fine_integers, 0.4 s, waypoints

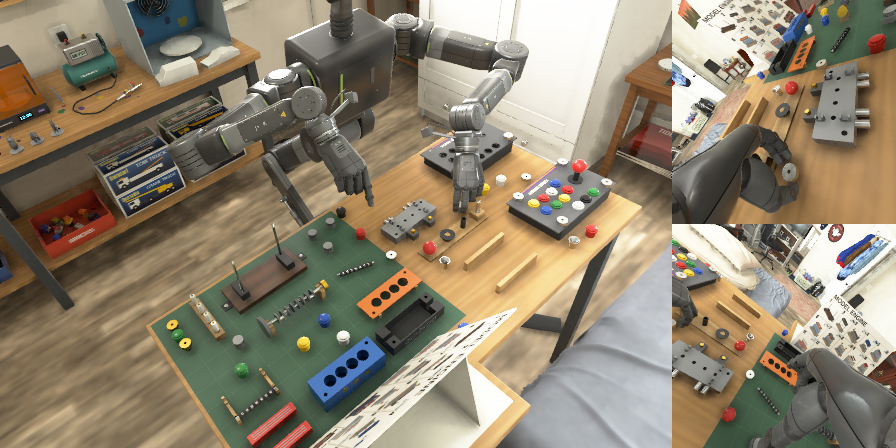R 427 -300 993, 0 0 -100, 100 0 0, 72, tips 15 -12 123, 15 105 124, 6 44 74, -10 40 66, -21 39 59. L 507 -16 822, 0 0 -100, -71 70 0, 32, tips 15 -23 124, 24 -70 125, 6 -70 125, -10 -40 66, -22 -39 59. Base. Camera 1110 -812 1735, -59 39 -70, 63 77 -10
42664,-30014,99307,-22159,-22269,-87,7201,1495,-1242,12290,1506,10549,12375,634,4367,7398,-1000,4022,6607,-2111,3886,5949,50747,-1596,82216,12131,-28951,18,3199,1467,-2324,12409,2403,-7000,12500,640,-7046,12522,-997,-4039,6568,-2157,-3851,5897,0,0,0

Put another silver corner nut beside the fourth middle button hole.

42663,-30041,99303,-22164,-22274,-83,7192,1488,-1254,12317,1486,10535,12396,635,4393,7467,-1039,4023,6678,-2143,3889,5930,50698,-1554,81689,12148,-29012,-65,3196,1483,-2355,12414,2401,-7006,12498,642,-7047,12520,-1005,-4004,6615,-2133,-3853,5910,6,10,0
